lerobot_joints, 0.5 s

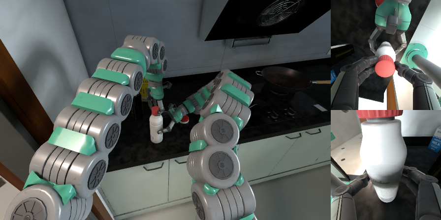R joints 7 19 24 17 24 31 -47, 605 -254 101, 3 91 -41, 100 -4 0, 58, tips 0 -39 145, 12 36 146, -12 37 147. L joints -34 19 -4 6 4 33 47, 604 -253 216, 0 0 -100, -99 -11 0, 31, tips 0 24 145, 12 -23 146, -12 -25 146. Camera 27 -35 750, 69 -32 -65, -42 -91 0
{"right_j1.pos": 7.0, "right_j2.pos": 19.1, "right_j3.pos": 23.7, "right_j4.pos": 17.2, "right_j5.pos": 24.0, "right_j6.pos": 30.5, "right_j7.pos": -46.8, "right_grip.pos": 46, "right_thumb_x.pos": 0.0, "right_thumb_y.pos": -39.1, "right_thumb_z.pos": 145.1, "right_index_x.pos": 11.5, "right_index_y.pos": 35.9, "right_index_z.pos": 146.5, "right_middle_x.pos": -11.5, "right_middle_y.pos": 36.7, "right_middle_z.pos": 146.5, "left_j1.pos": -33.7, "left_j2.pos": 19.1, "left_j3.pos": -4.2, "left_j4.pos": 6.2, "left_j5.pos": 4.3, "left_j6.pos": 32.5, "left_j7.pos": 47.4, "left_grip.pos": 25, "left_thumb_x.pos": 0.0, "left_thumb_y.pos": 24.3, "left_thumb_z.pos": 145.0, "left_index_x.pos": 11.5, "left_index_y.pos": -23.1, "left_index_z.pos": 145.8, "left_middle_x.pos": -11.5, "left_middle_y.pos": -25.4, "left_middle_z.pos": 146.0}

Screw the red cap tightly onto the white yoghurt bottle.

{"right_j1.pos": 6.9, "right_j2.pos": 19.2, "right_j3.pos": 23.7, "right_j4.pos": 17.2, "right_j5.pos": 24.0, "right_j6.pos": 30.6, "right_j7.pos": -46.8, "right_grip.pos": 35, "right_thumb_x.pos": 0.0, "right_thumb_y.pos": -15.3, "right_thumb_z.pos": 139.5, "right_index_x.pos": 11.5, "right_index_y.pos": 17.1, "right_index_z.pos": 142.8, "right_middle_x.pos": -11.5, "right_middle_y.pos": 17.3, "right_middle_z.pos": 142.8, "left_j1.pos": -28.7, "left_j2.pos": 19.1, "left_j3.pos": -7.5, "left_j4.pos": 6.1, "left_j5.pos": 7.6, "left_j6.pos": 32.6, "left_j7.pos": 3.1, "left_grip.pos": 13, "left_thumb_x.pos": 0.0, "left_thumb_y.pos": 3.9, "left_thumb_z.pos": 137.5, "left_index_x.pos": 11.5, "left_index_y.pos": -8.6, "left_index_z.pos": 141.3, "left_middle_x.pos": -11.5, "left_middle_y.pos": -7.1, "left_middle_z.pos": 140.2}
